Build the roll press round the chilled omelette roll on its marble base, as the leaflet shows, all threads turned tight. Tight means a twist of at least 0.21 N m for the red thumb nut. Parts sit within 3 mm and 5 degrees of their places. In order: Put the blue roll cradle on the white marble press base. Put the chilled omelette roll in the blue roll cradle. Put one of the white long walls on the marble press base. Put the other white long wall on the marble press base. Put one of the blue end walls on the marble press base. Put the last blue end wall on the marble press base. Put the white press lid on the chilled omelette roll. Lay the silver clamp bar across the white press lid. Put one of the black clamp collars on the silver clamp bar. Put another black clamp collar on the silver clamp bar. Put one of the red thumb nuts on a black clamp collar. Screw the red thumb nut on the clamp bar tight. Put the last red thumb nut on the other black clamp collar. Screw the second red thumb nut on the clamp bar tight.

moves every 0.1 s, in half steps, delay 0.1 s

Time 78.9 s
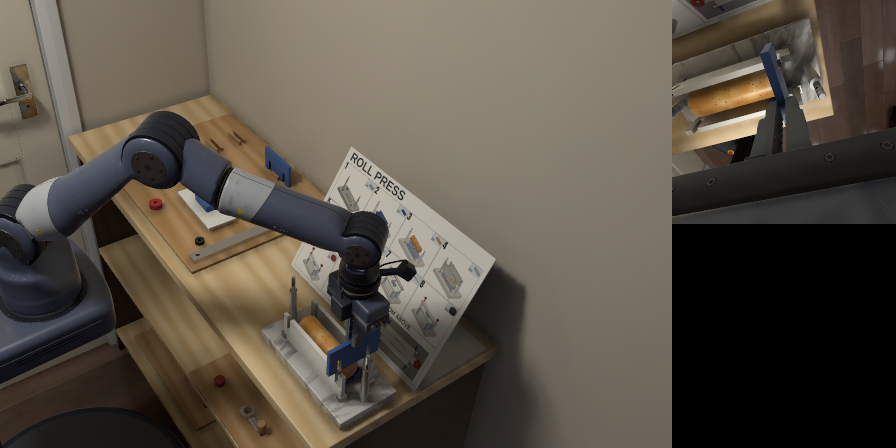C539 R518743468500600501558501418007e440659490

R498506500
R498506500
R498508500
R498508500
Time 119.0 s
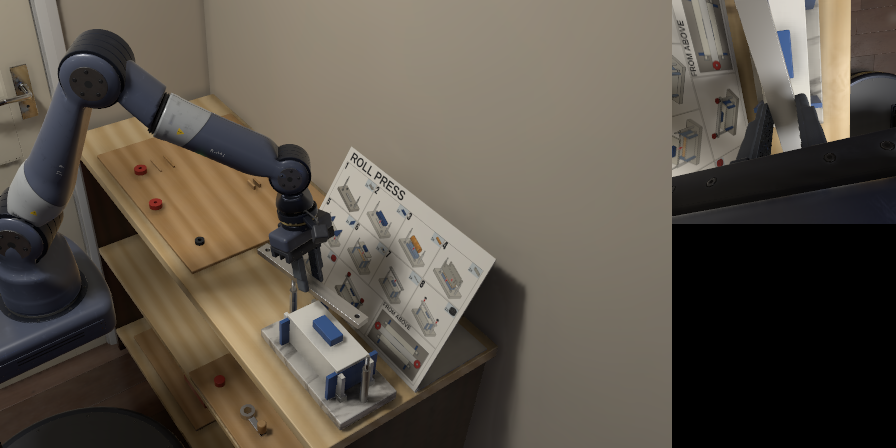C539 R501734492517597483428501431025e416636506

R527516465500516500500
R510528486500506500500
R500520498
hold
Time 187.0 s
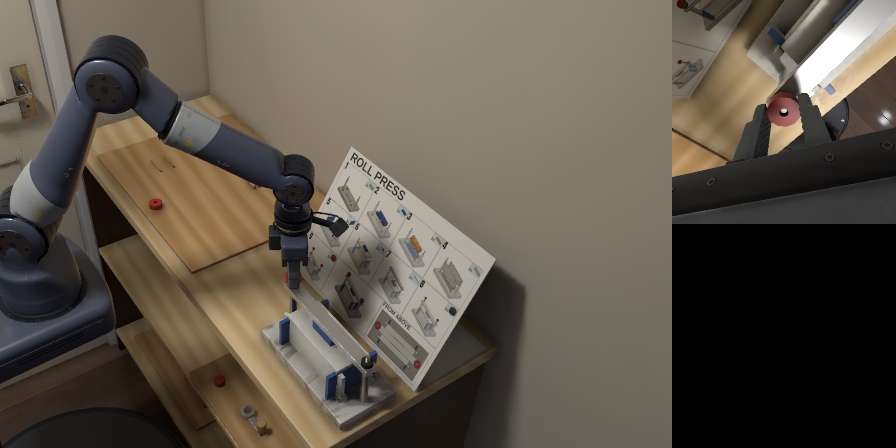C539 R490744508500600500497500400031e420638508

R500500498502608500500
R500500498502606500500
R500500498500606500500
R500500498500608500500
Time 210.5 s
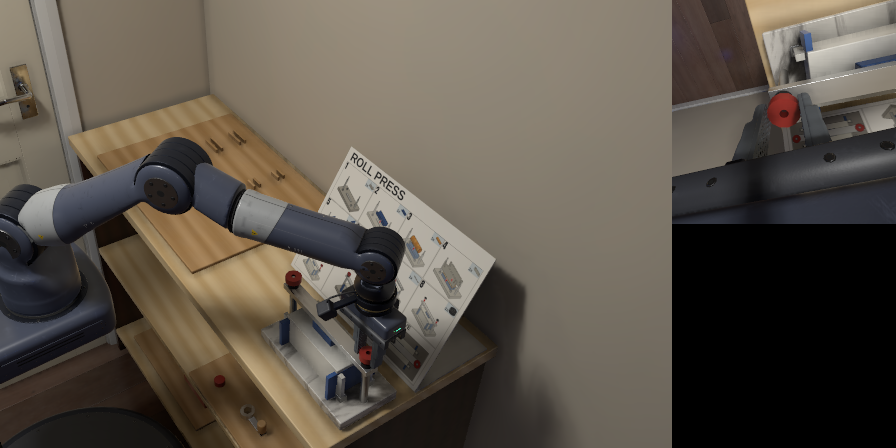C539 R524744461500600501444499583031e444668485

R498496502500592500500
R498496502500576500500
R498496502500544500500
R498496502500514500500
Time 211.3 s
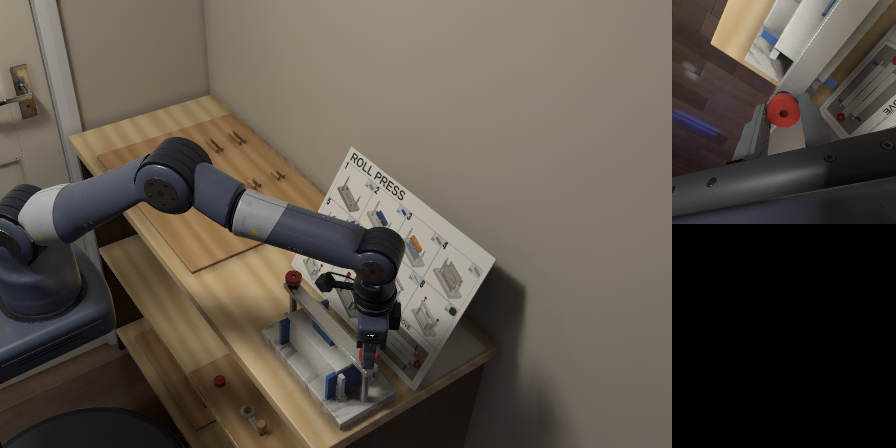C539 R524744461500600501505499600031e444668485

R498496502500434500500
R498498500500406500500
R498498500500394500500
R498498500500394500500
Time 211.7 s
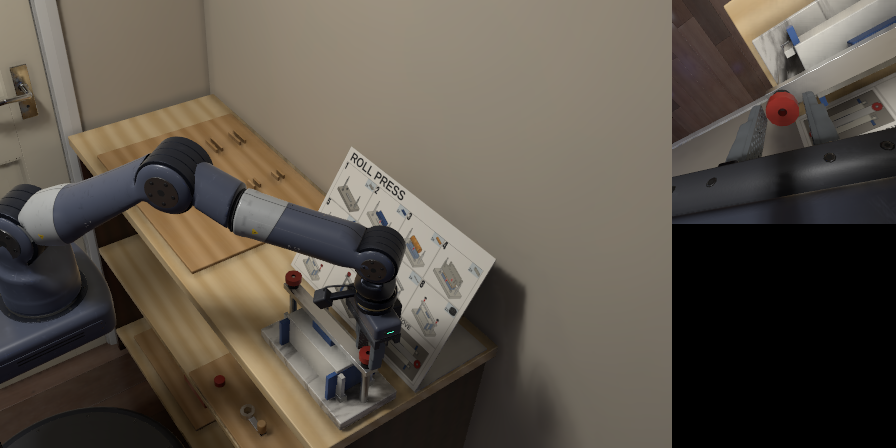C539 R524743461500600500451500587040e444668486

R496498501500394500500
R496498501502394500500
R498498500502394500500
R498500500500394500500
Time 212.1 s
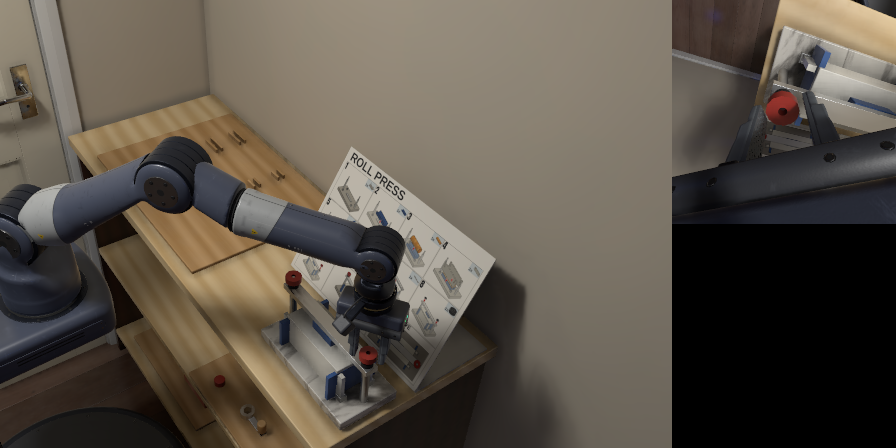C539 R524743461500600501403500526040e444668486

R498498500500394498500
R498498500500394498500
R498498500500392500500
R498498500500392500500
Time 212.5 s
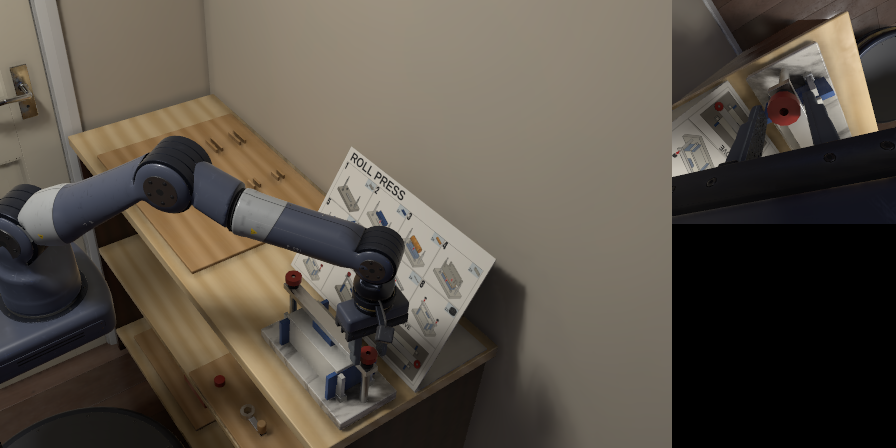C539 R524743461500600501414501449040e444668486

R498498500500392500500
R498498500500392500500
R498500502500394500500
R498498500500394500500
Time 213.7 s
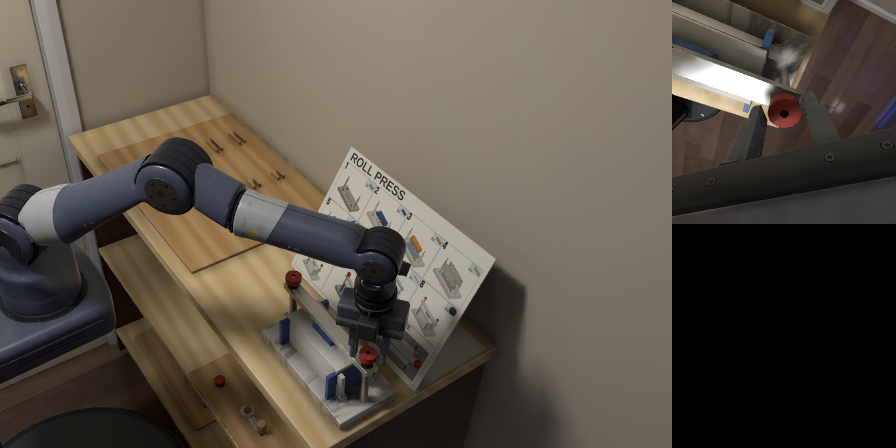C539 R524743461500600501598500478040e445668485

R496498501500476500500
R498498500500492500500
hold
R498498500500500500460
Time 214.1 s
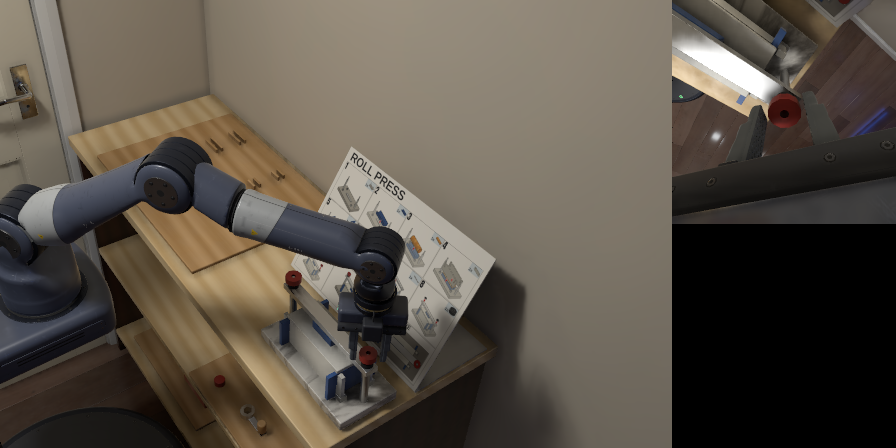C539 R524743461500600501600500495040e444668485

hold
hold
hold
hold
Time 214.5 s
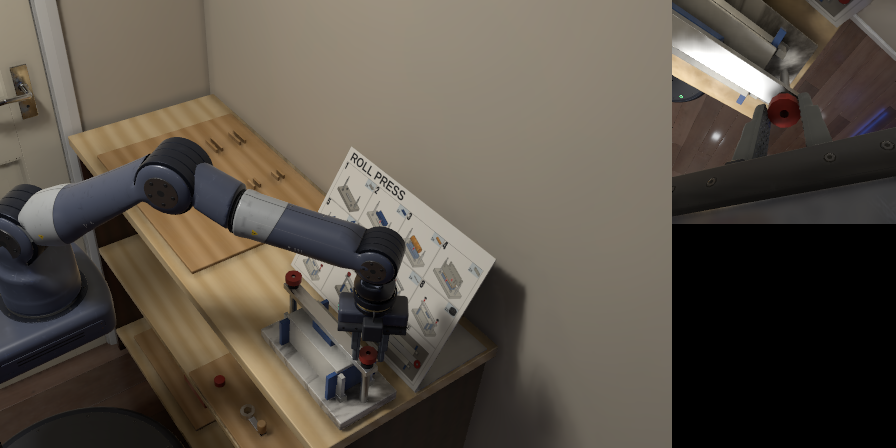C539 R524743461500600501600500495031e444668485

hold
R498498500498534500500
R498500500498570500500
R498500500500592500500
R496500501500602500500
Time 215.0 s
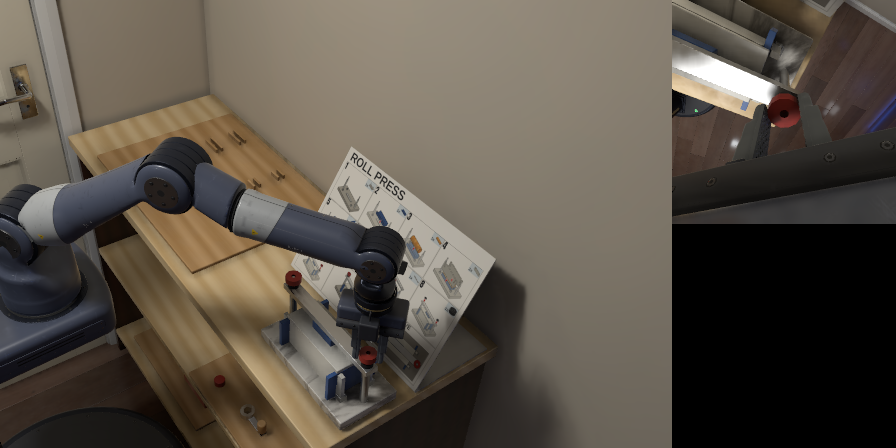C539 R524743461500600501595500470031e444668485

R496500501500608500500
R496500501500610500500
R496500503500610500500
R496500503500610500500
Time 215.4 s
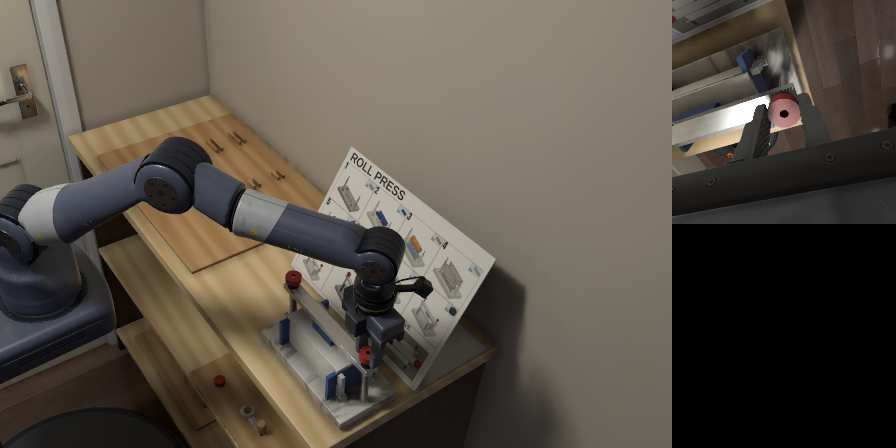C539 R524743461500600501546500411031e444668485

R496500503500608500500
R496498503500610500500
R496498503500608500500
R496498503500608500500
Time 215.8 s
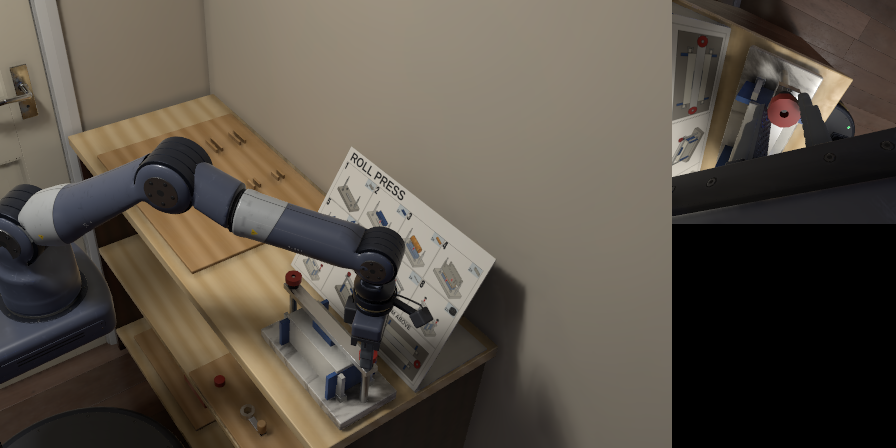C539 R524743460500600501465501406031e444668485

R496498503500608500500
R497498505500610500500
R497498505500610500500
R497498505502610500500
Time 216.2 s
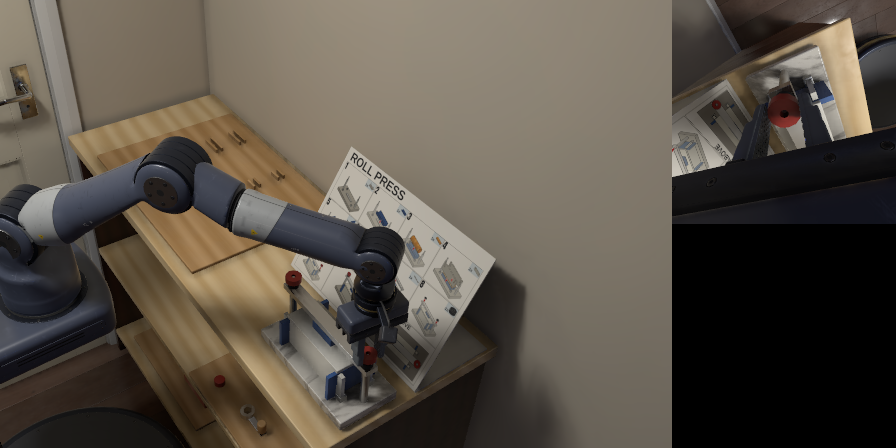C539 R524744460500600500408500462031e444668485

R497498505502608500500
R497498505500608500500
R499498504500608500500
R499498504502610500500
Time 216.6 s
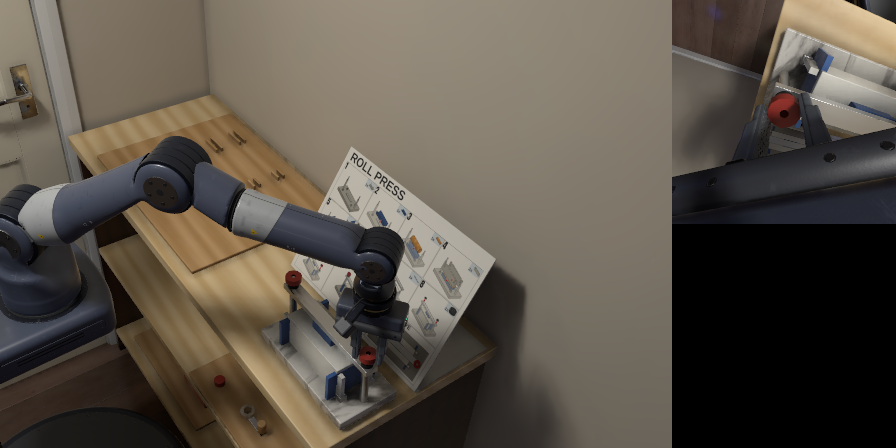C539 R524744460500600500409500541031e444668486

R499498504502610500500
R499498504500606500500
R499498504500596500500
R499498504502578500500
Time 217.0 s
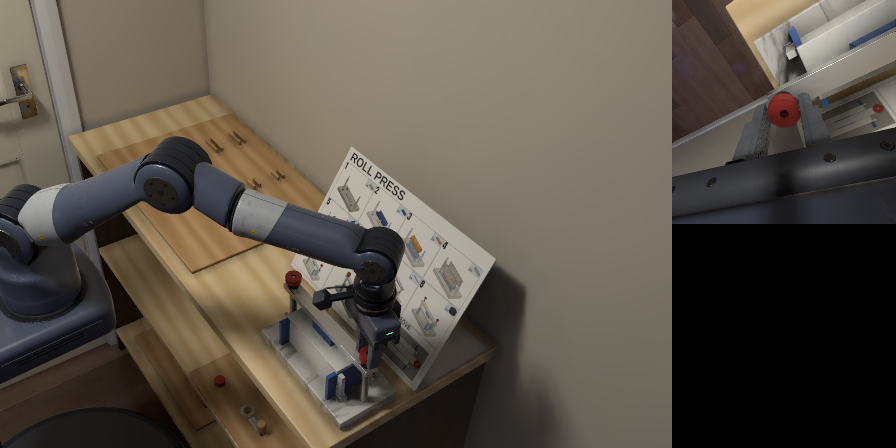C539 R524744460500600500469500595031e444668486

R499498504502548500500
hold
hold
hold
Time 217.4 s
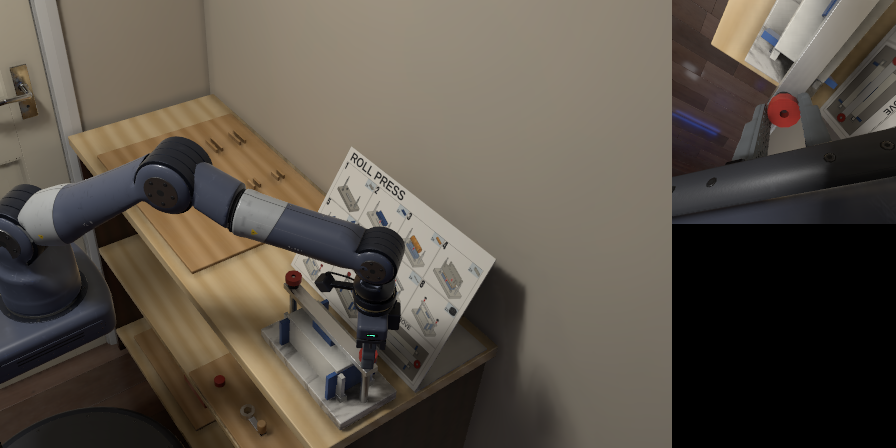C539 R524744461500600500506500600031e444668486

R498498502500484500510
R500498502500466500509
R500498502502436500500
R498500502502410500500
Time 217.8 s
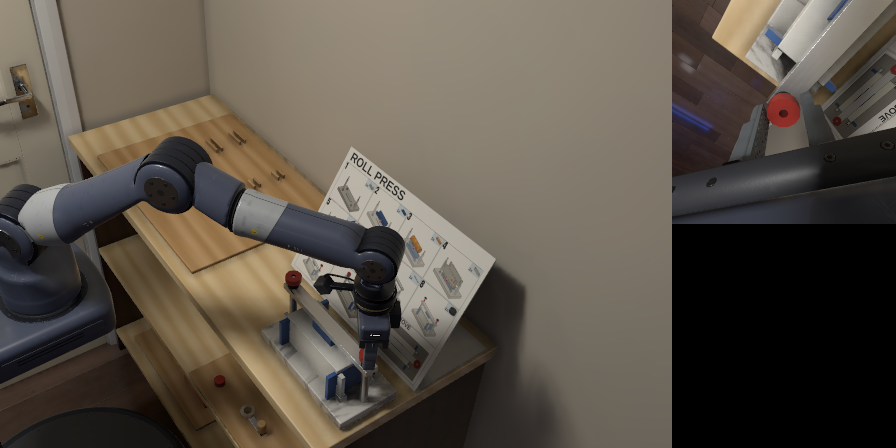C539 R524744461500600500494500600039e445668486

R496498501500398498500
R498498500500396498500
R498498500500396500500
R498500500500398500500
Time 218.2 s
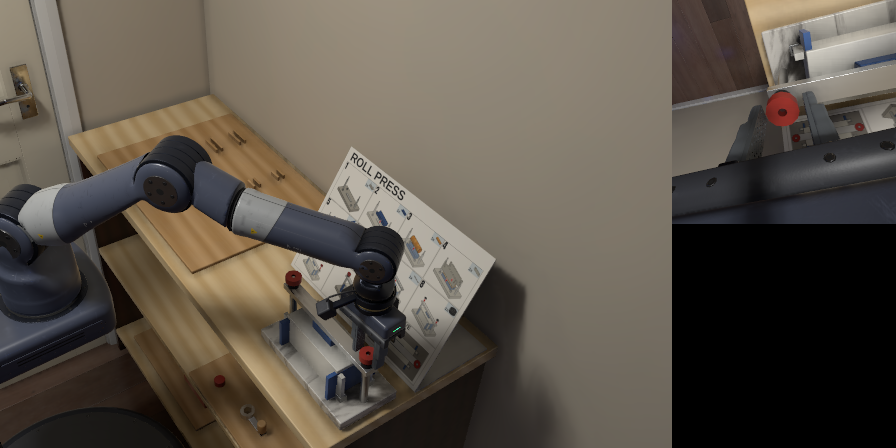C539 R524744461501600500429500570040e444668486

R498498500500398500500
R498498500500396500500
R498498500500396500500
R498498500500398500500
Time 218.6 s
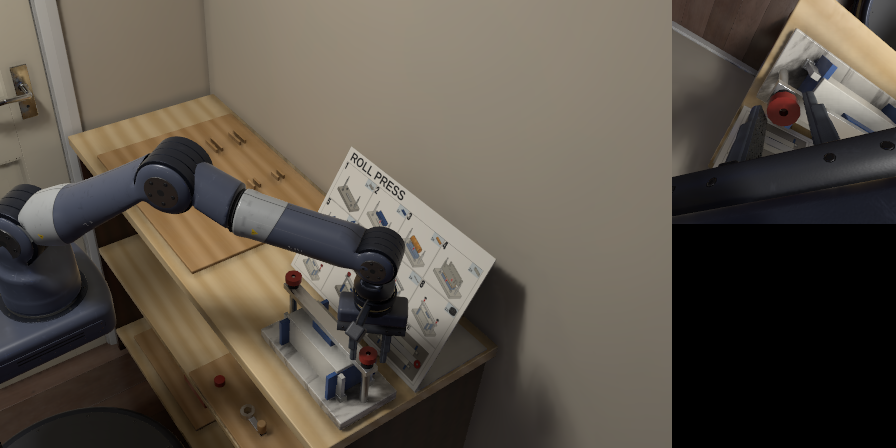C539 R524744461500600501400500500040e444668486

R498498500500396500500
R498498500500394500500
R498498500500398500500
R496498501500398500500
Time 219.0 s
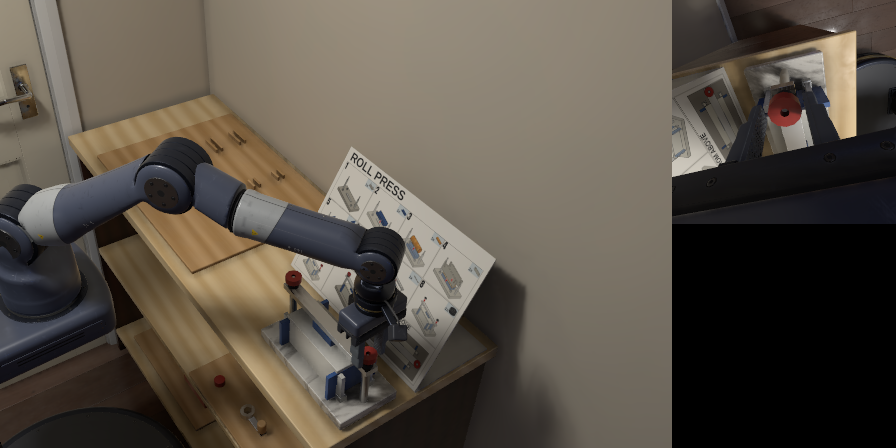C539 R524744461500600501429500430040e444668485

R496498501500396500500
R498498500500398500500
R498498500500396500500
R498498502500394500500
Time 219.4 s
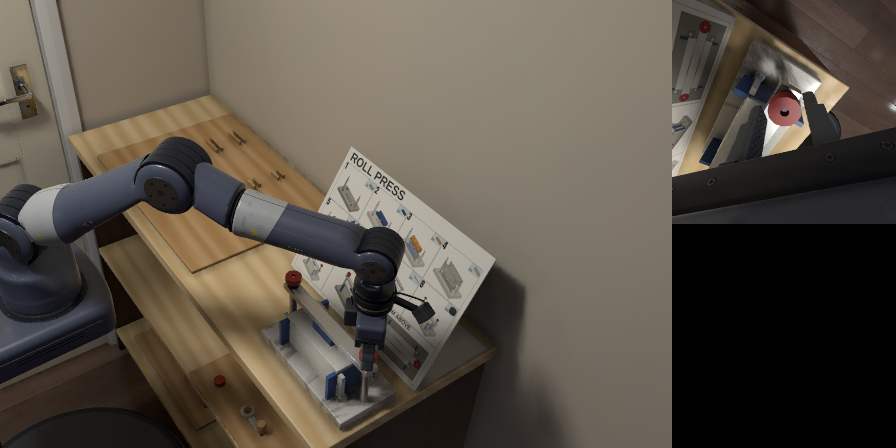C539 R524744461500600501498501400040e444668485

R498498502500396498500
R498498500500402498500
R498498500500424500500
R498498500500450500500
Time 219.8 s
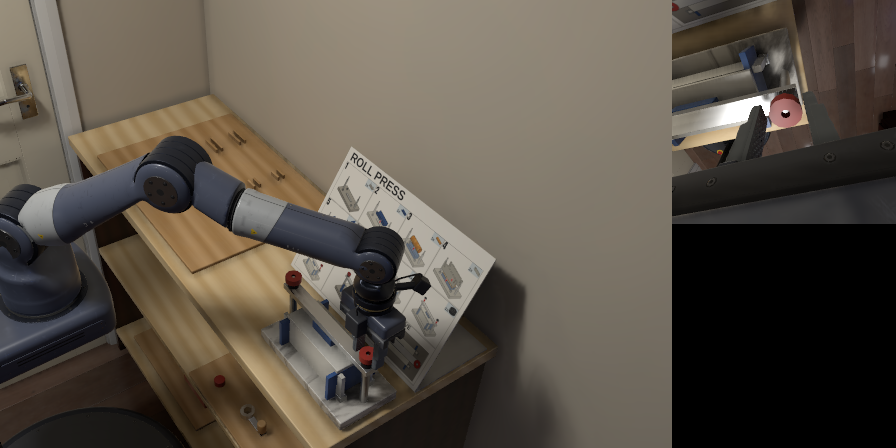C539 R524744461501600501568500427040e444668486

R498498500500474500500
hold
hold
R498500500500502500460
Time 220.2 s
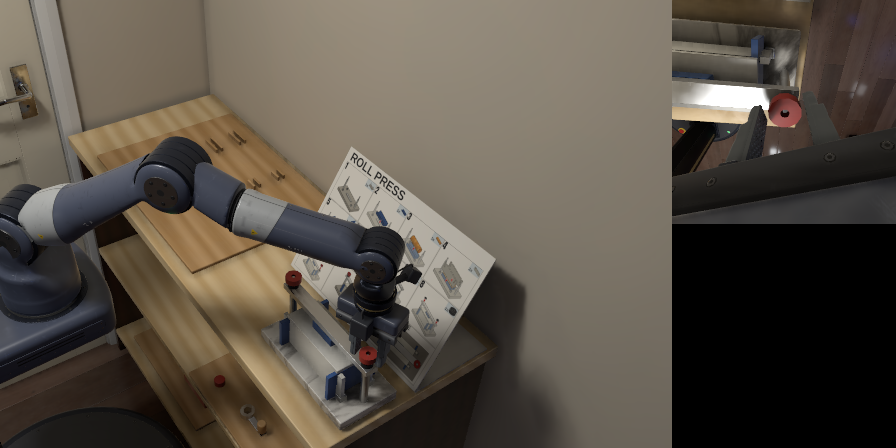C539 R524744461500600501584500446040e444668485

hold
hold
hold
R496498501500506500500
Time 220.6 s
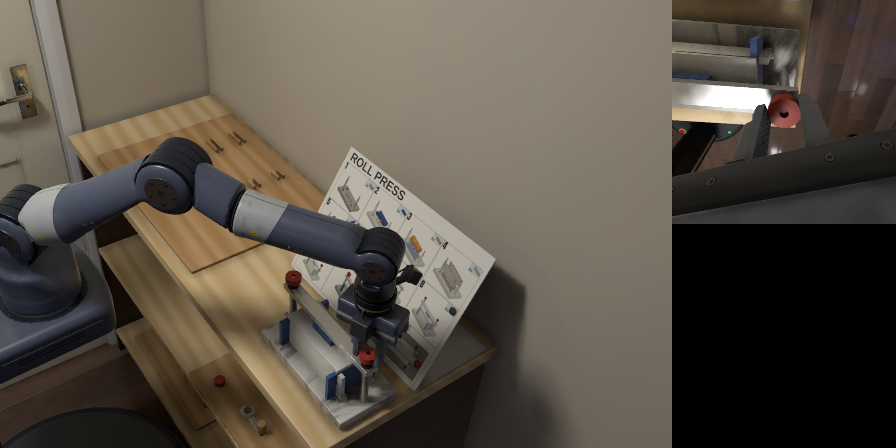C539 R524744461500600501583500445031e444668485

R496498501500532500500
R496498501500562500500
R496498503500588500500
R496498503500602500500
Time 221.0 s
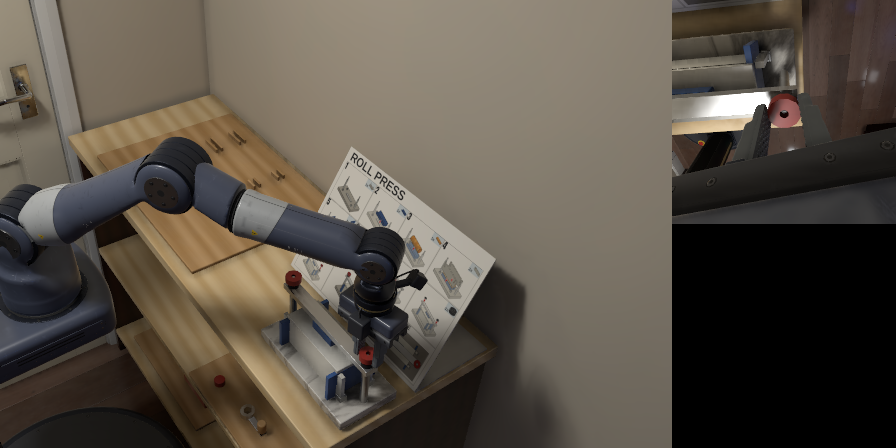C539 R524744461500600501568500427031e444668485

R496498503500608500500
R496498503500608500500
R496498503500606500500
R496498503500608500500
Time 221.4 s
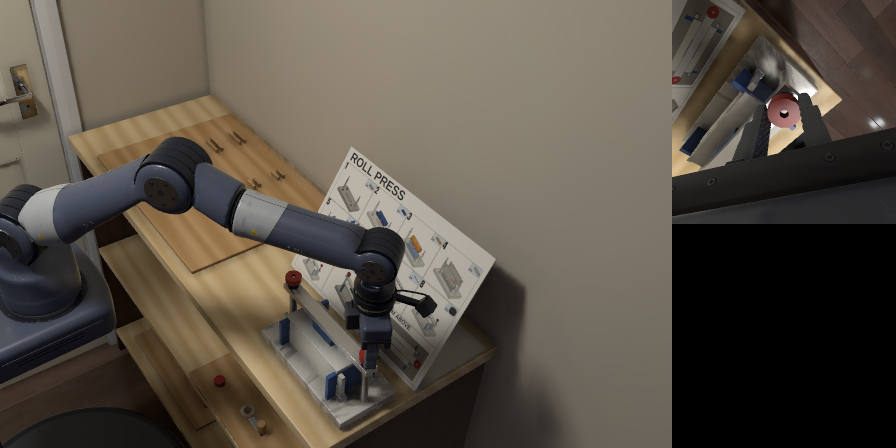C539 R524744461500600501498501400031e444668485

R496498503500608500500
R496498503500608500500
R496498503500608500500
R497498505500610500500
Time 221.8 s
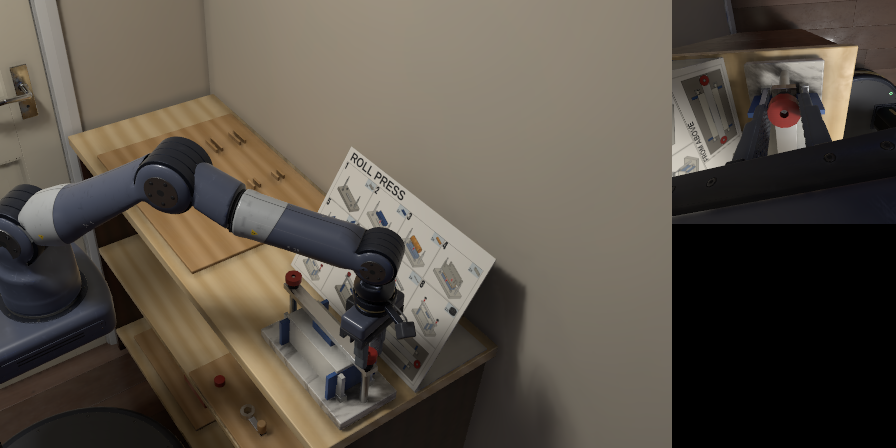C539 R524744460501600500427501431031e444668485

R497498505502608500500
R497498505502608500500
R497498505500606500500
R499498504502610500500
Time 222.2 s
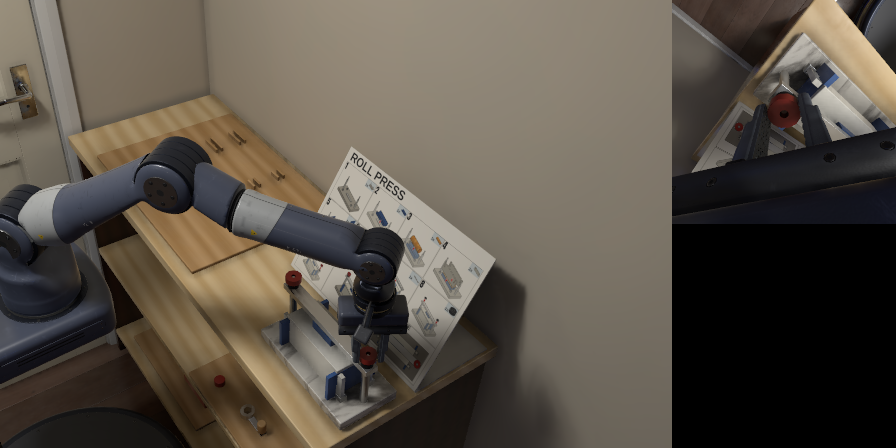C539 R524744460500600500400500505031e444668485

R499498504502608500500
R499498504500606500500
R499498504502610500500
R499498504502606500500
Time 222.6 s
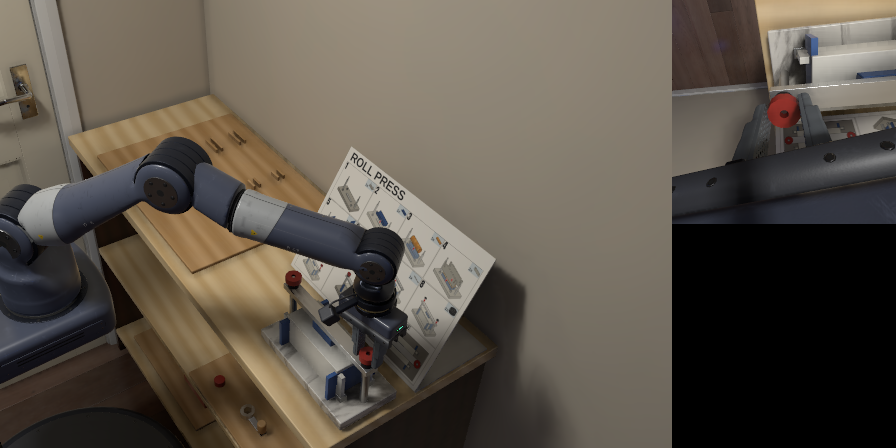C539 R524744460500600500434500576031e444668486

R499496504500596500500
R499496504500578500500
R499496504502548500500
hold
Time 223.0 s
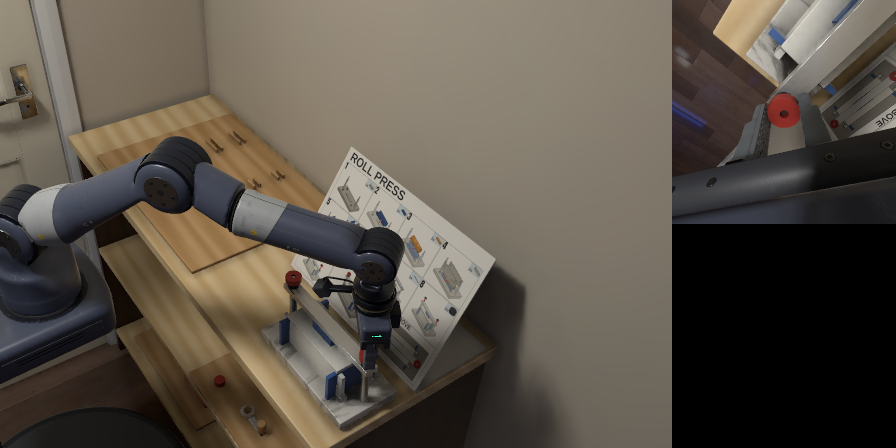C539 R524744461500600500499500600031e444668486

hold
hold
R500496502502486500510
R500498502502466500509
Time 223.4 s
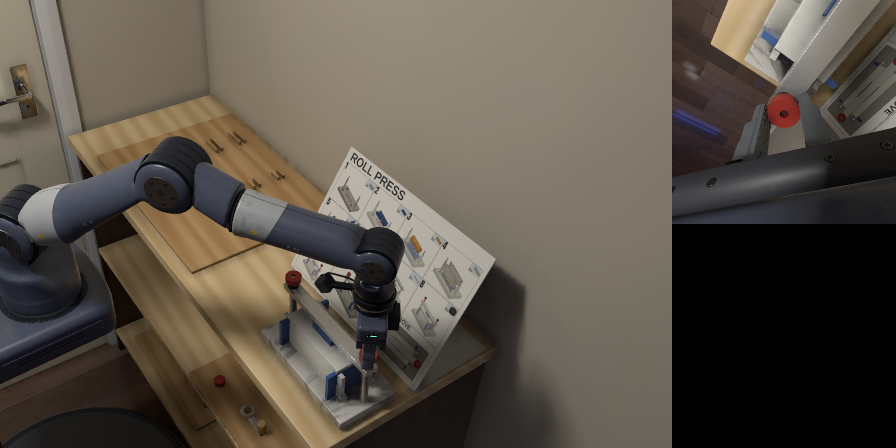C539 R524744461500600500506500600031e444668486

R500498502502434500500
R498498502500410500500
R496498501500398498500
R496498501500396498500
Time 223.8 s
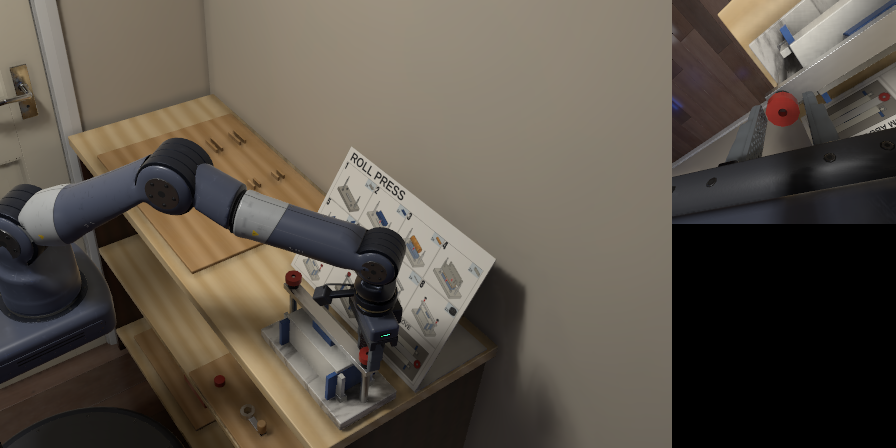C539 R524744461500600501462499592040e445668486

R498498500500394500500
R498498500500396500500
R498498500500396500500
R498498500500396500500
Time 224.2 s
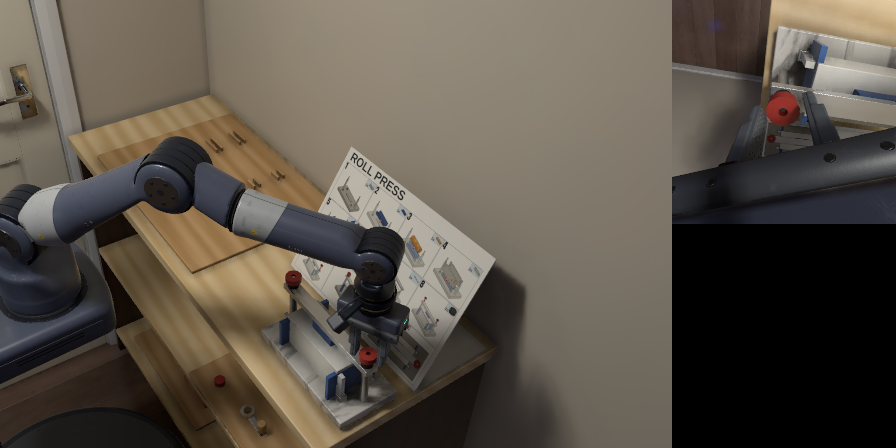C539 R524744461500600501408500538040e444668486

R498500500500396500500
R498498500500396500500
R498498500500398500500
R498498500500396500500
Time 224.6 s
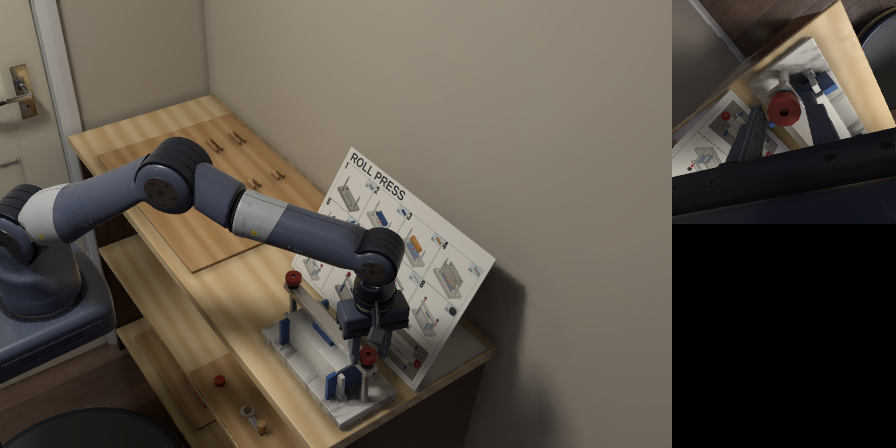C539 R524744461500600501407500463040e444668485

R498498500500396500500
R498498500500394500500
R498498502500396500500
R498498502500396498500
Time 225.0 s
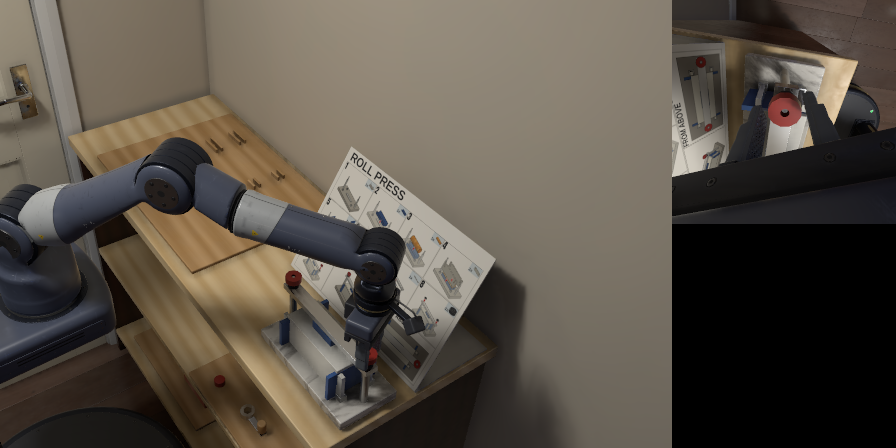C539 R524744461500600501461501408040e445668485

R496498501500396498500
R496498499500396500500
R498498500500396500500
R498498500500402500500
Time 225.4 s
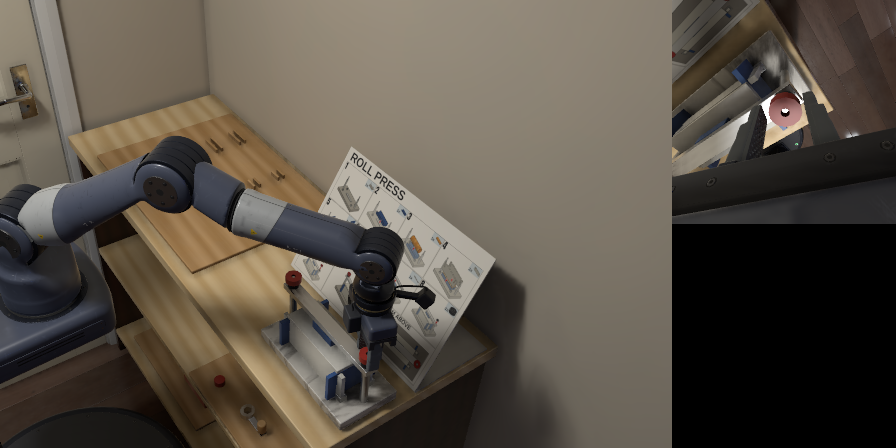C539 R524744461500600501538501408040e444668485

R498498500500424500500
R498498500500450500500
R498498500500476500500
hold
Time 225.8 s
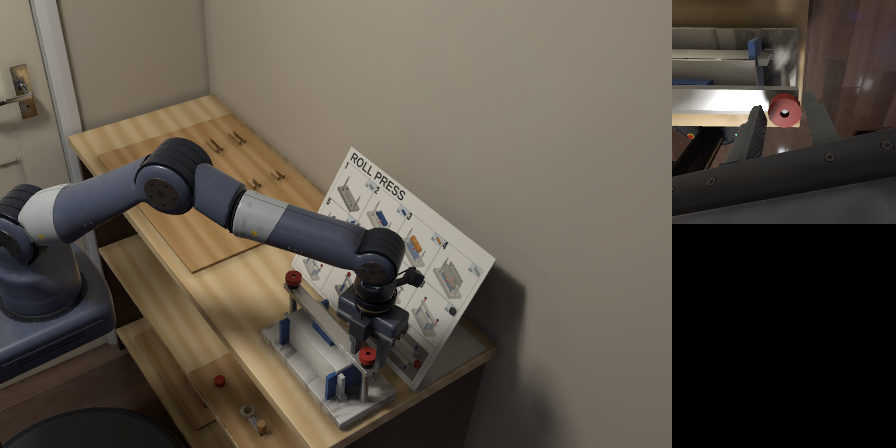C539 R524744461500600501582501442040e445668485

hold
R498498502500502498460
hold
R498498500500500500500
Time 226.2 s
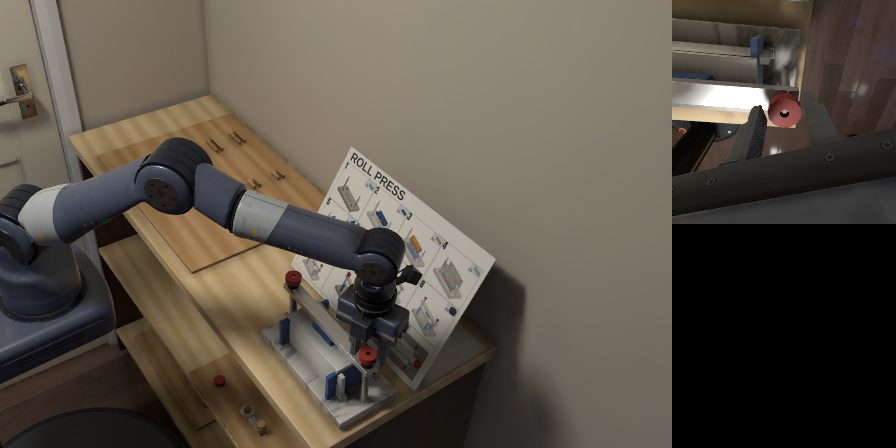C539 R524744461500600501584500445040e444668485

hold
hold
hold
hold
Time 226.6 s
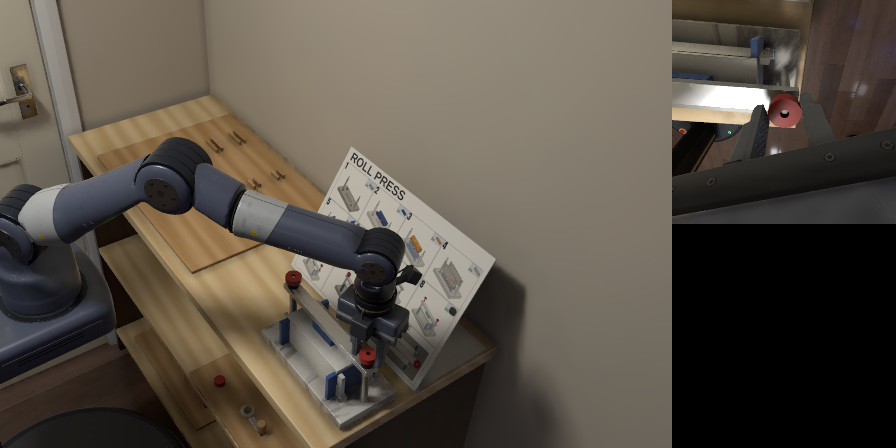C539 R524744461500600501584500445032e444668485

hold
R496498501500506500500
R496498501500532500500
R496498501500564500500
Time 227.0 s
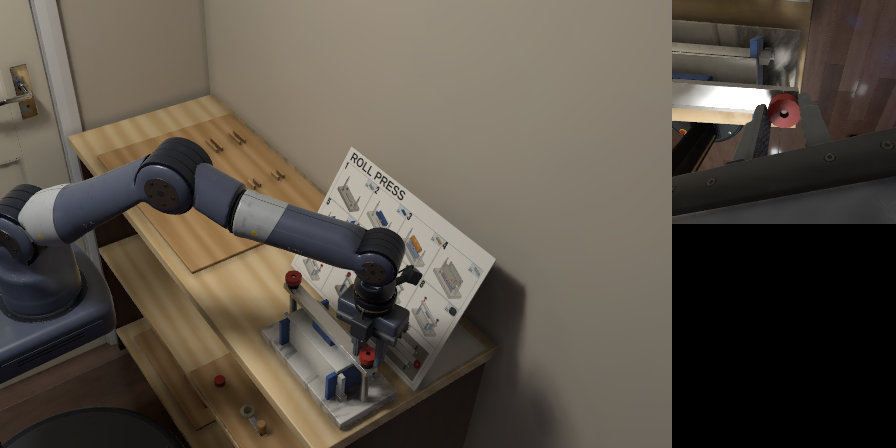C539 R524744461500600501583500444031e444668485

R496498503500586500500
R496498503500600500500
R496498503500608500500
R496498503500606502500
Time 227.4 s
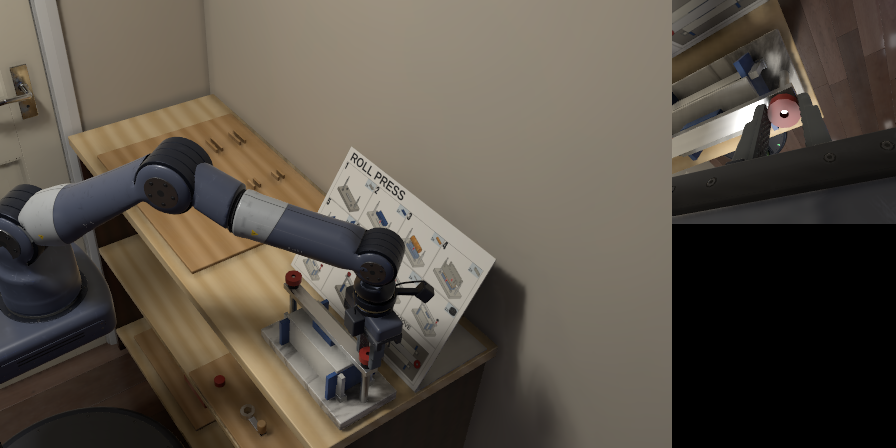C539 R524744461501600501536501407031e444668485

R496498503500606502500
R496498503500608500500
R496498503500606500500
R496498503500608500500
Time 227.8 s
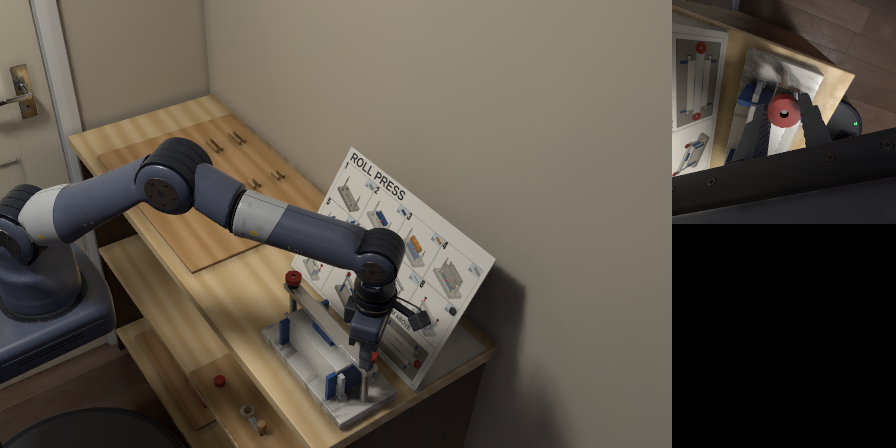C539 R524744460500600501459501409031e444668485

R497498505500608500500
R497498505500606500500
R497498505502604500500
R497498505502606500500
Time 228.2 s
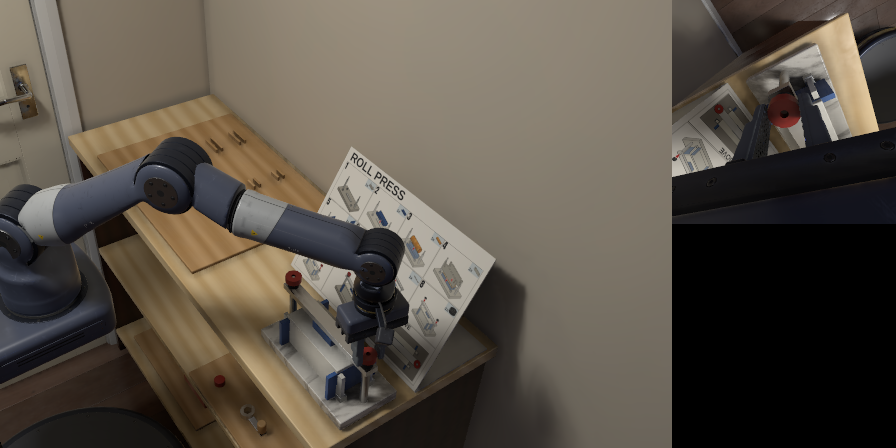C539 R524744460500600500406501467031e444668485

R497498505502610500500
R499498504502610500500
R499498504502608500500
R499498504502606500500
